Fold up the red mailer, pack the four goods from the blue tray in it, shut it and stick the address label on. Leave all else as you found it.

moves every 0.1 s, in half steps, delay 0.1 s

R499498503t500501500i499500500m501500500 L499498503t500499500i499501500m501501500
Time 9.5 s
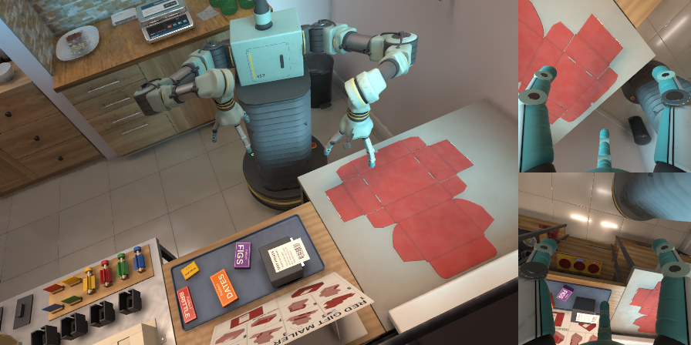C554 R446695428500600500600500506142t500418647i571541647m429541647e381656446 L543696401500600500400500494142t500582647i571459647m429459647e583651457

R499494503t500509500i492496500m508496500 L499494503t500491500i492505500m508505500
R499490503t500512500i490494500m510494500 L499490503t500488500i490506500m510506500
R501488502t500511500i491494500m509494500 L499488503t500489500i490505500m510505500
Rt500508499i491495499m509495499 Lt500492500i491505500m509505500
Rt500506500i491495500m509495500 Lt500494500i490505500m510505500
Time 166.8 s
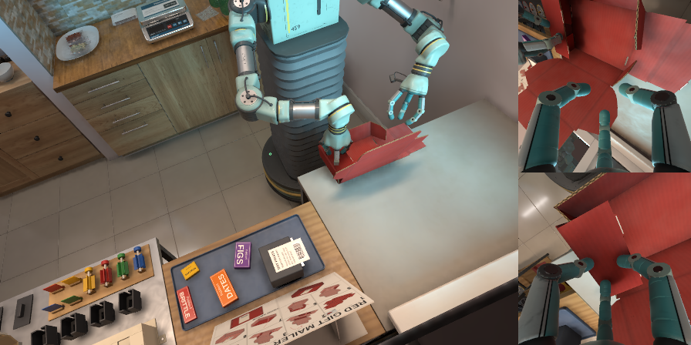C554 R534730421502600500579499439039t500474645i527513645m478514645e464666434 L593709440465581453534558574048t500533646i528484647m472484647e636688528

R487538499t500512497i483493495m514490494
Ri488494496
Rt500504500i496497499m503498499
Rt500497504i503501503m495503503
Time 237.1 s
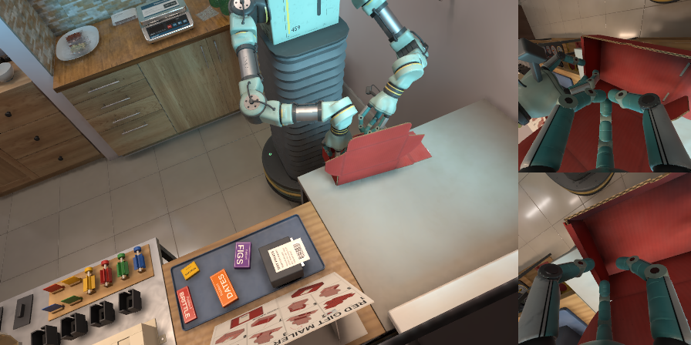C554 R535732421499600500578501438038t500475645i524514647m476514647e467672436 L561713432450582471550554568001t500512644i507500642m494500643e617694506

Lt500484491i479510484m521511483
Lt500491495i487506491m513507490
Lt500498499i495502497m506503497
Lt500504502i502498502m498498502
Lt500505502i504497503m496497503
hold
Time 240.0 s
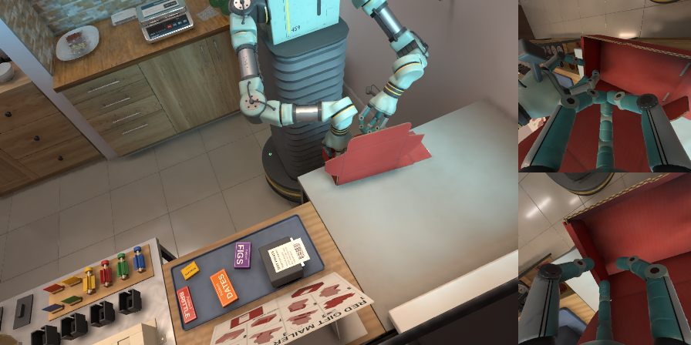C554 R535732421499600500578501438039t500474645i524514647m476514647e467672436 L561713432450582471550554568000t500510643i505501642m495501642e617694506

Lt500491495i486507490m514507490e510490498
Lt500497498i494503496m507503496e525474498
Lt500504501i502498501m499499501e540458496
Lt500505502i504497503m496497503e546448495
Li503497502m496498502e546442495
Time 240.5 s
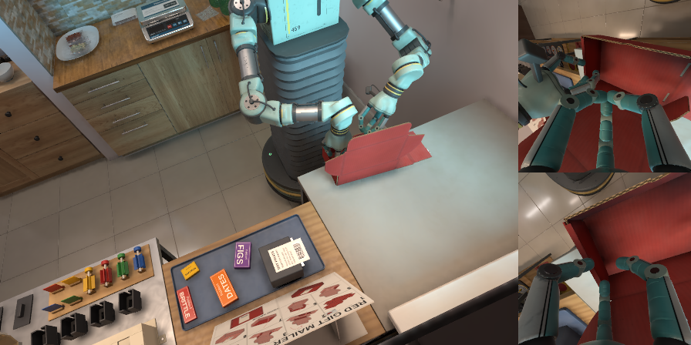C554 R535732421499600500578501438039t500474645i524514647m476514647e467672436 L561713432450582471550554568000t500512643i507500642m494500642e620691506

Rt500482506 Lt500496498i495502496m505503496e537450495
Lt500484491i481510485m519510485
Lt500477486i473514476m527514476
Lt500482489i478511482m523511481
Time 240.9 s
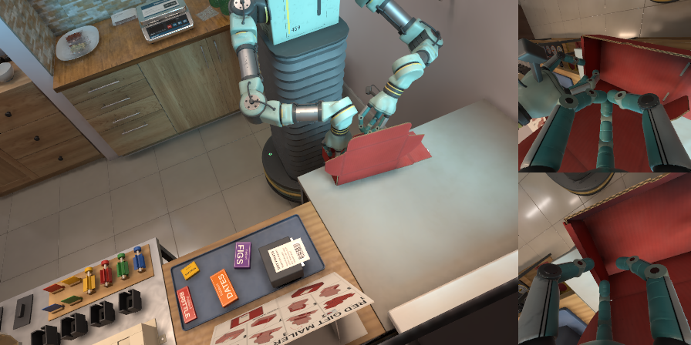C554 R535732421499600500578501438039t500474645i524514647m476514647e467672436 L561713432450582471550554568000t500511643i506500641m494501642e626684506

Lt500489494i485507490m516508489
Lt500496498i493503496m508504496
Lt500502501i500499501m500499501
Lt500506502i505497503m496497503
L504500500500496500500
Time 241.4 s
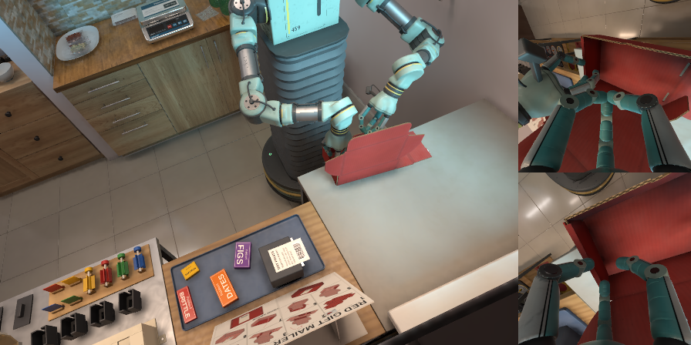C554 R535732421499600500578501438038t500474645i524514647m476514647e467672436 L561713432450582471550554568000t500512644i506500642m494500643e627683506

R491530510 L534504507497484497500t500506502i508495503m492495503
R491524510 L568510516492468492500t500509502i513492503m487492503
R491520510 L605516526489454490500t500510501i515490502m484490502
R493516509 L631520530485442487500i511492501
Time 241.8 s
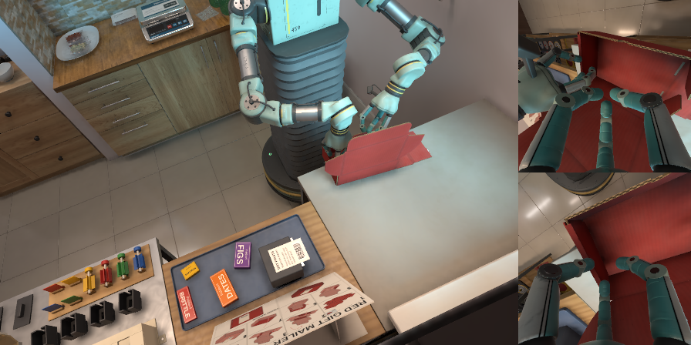C554 R535732421499600500578501438039t500474645i524514647m476514647e467672436 L565714433453582467546554570017t500519646i515495646m486495646e629683509

Rt500482506 L643520534483436486500t500504500i505495500m494495500
L646524535483436486500
Rt500485505 L636536528485442485500m501499500
L622552519488450488500i499500500
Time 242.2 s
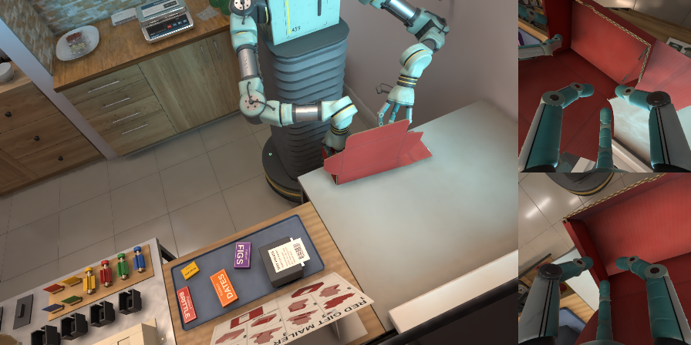C554 R535731421499600500578501438041t500471647i524514647m476514647e466671436 L587717437473581449526558577039t500527646i524487646m475488647e638684526

Rt500487504 L598572505492464491500t500499500
Rt500488503 L576586493493476494500m501500500e483540542
Rt500489503 L555598487
L542598482i499500500m501500500
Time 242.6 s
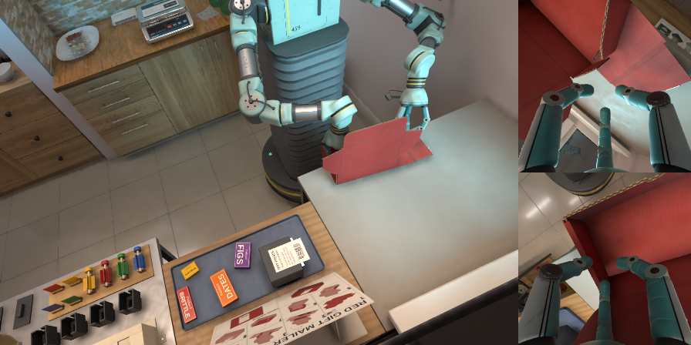C554 R535731421500600500578501438041t500471648i524514647m476514647e466671436 L604727438489579440512561578037t500526646i524487646m476487647e639687537

Rt500489503 L529588485
Rt500489503 L518572490
Rt500489502 L509556496
L503544501
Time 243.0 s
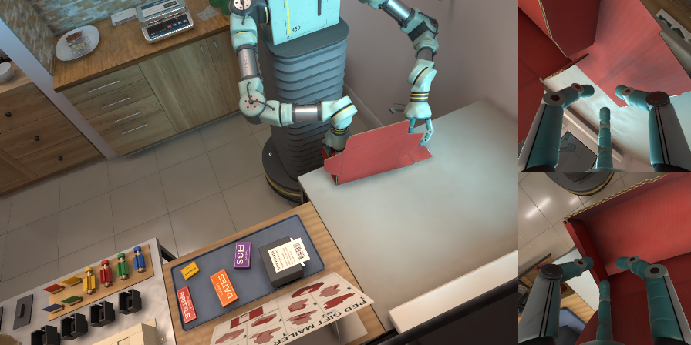C554 R535731421500600500578500438039t500473647i524514647m476514647e466672436 L610741435491579439510562578036t500526646i523487646m477487647e636693539

L497526512499494498500
L491514526499490498500
R493516509 L487506536500488500500t500501501
L487502541502486499500
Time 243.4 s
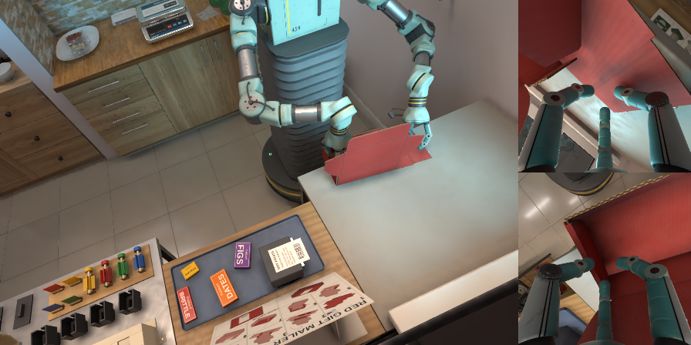C554 R535732421500600500578500438038t500474645i524514647m476514647e466672436 L611747436493578438509562578034t500523645i523487646m477487647e634695540

L485500541502486499500t500505502
L485500541500486500500t500506502
L485500541500486500500t500507502
Rt500486504 L486498539500486500500
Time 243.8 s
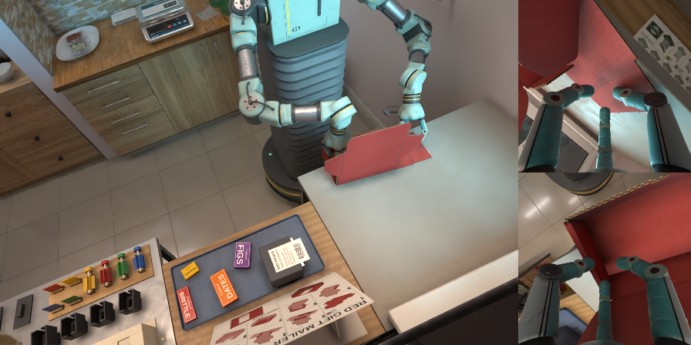C554 R535732421500600500578500438038t500474645i524514647m476514647e466672436 L609747442497579438504562578033t500522645i523487646m477487647e633697545

L488486533t500508503
L490476526t500508503
Rt500486505 L490466522t500508503
L492462517t500505501
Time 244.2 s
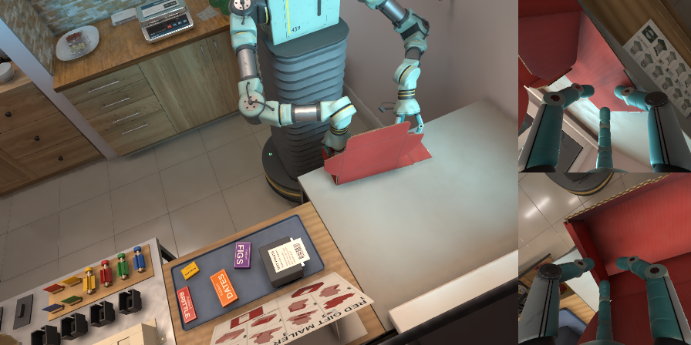C554 R535732421500600500578500438039t500474645i524514647m476514647e466672436 L608746448501578438499562578037t500527647i523487646m477487647e633698549

L494470511t500498499
Lt500495498
hold
hold
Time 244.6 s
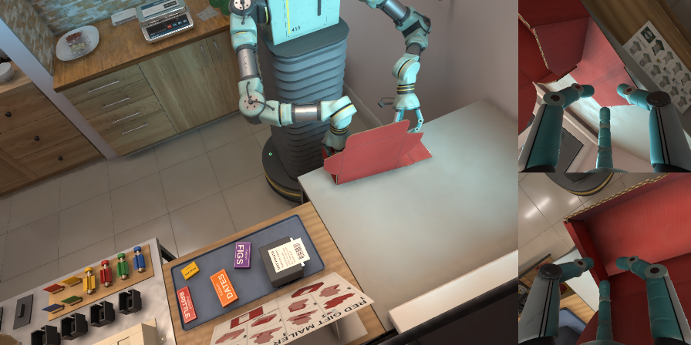C554 R535731421500600500578500438039t500473646i524514647m476514647e466672436 L607741450501579438499562579038t500529647i523487646m477487647e634696550

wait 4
Rt500488504 L496496500
hold
hold
hold
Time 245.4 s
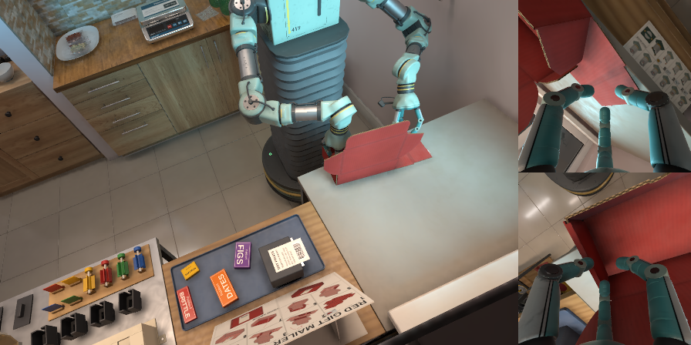C554 R535731421500600500578500438039t500473646i524514647m476514647e466672436 L607741450501579438499562579036t500526647i523487646m477487647e634696550

Rt500488503
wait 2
R494502507 L510498472504500500500
R494486507t500497503i496498500m504498500 L522498440506500499500
R499474507498496496500t500502502i496497500m505497500 L534496407511500500500
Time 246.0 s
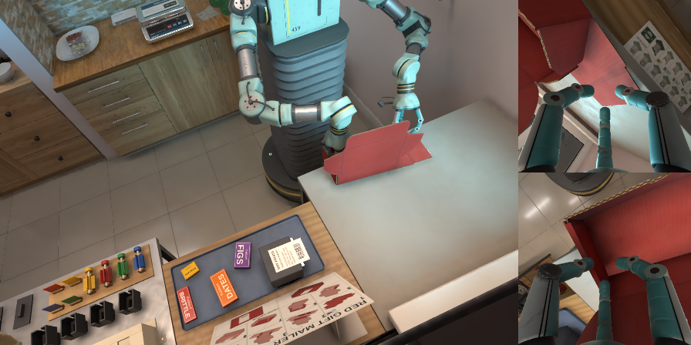C554 R535731421500600500578500438039t500473646i524514647m476514647e466672436 L607741449501579438499562579036t500526647i523487646m477487647e634696550

R506464504497488493500t500506500i496497500 L540496391511502500500
R518464505497478488500t500509499i496497500m504497500 L542496386513502501500
R528474510495470485500t500506498i495498498m505497498 L544494385513502501500
R539484516496458480500t500511496i488493495m512493495 L544496385513502501500
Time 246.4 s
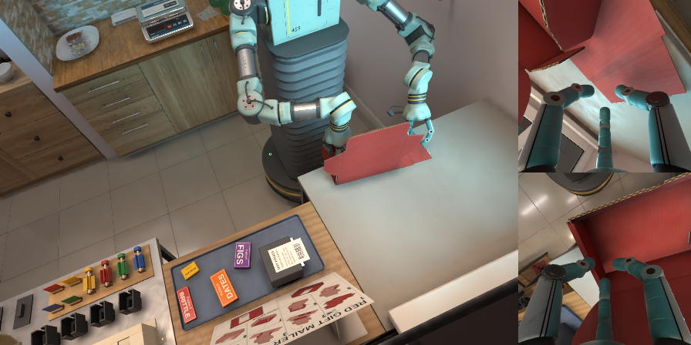C554 R536727422503600500581498441030t500476647i520511647m481511647e465670435 L613741434501582443499557582036t500526647i523487646m477487647e633695535

R551490517494448476500t500504499i496498499m504498499 L542498390511502500500
R559492516492440473500t500506498i493496497m507496497e515542520 L533510411508502499500
R562492517492436471500t500496502i505503503m494503503e519544522 L521524438
R564492518492434471500e521544524 L511534465
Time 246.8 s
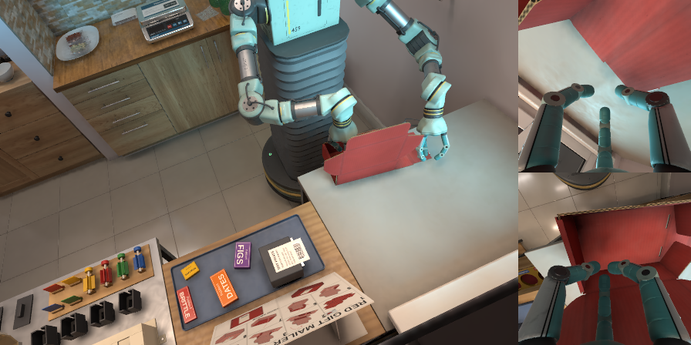C554 R543726424514599499592487464013t500484645i512507644m488507644e466673437 L620742416500586449500551586036t500526647i523487646m477487647e628691517

R564490518491434469500 L504538483502500499500
R564492518491434469500i503502501
R561494515494436470500m499501500 L498516501
R543508514495450478500 L497506512
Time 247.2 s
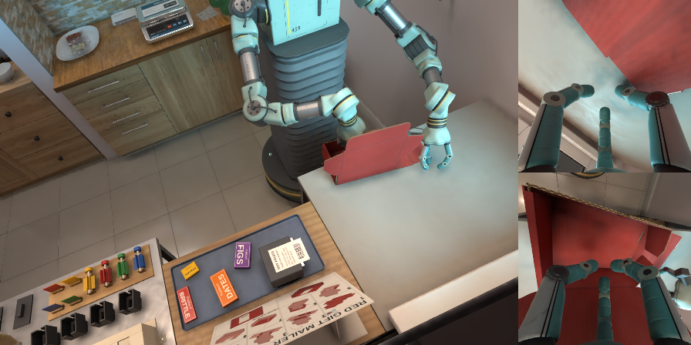C554 R554725426529596503596471498023t500480647i517509647m483509647e469679440 L621747412500587450501550587036t500525646i523487646m477487647e624692512

R524524509496466486500 L493504525
R506538508498478494500 L493502538500494500500t500503501
R498544510499484498500 L494500546500490500500t500505502
R493544509499486498500 L495500553500484500500
